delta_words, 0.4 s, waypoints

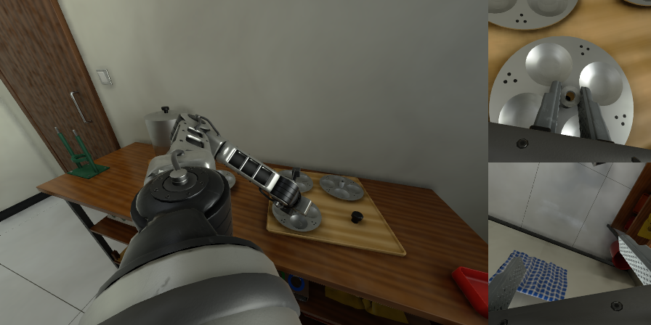R 360 -30 -343, 0 100 0, -31 0 95, 110. L 193 441 428, 43 77 48, 74 0 -67, 21. Base. Head 72 31. Camera 484, 0 51 86, 100 0 0

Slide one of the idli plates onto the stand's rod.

L left 1 up 28 tipaway 0 close 21 E499500
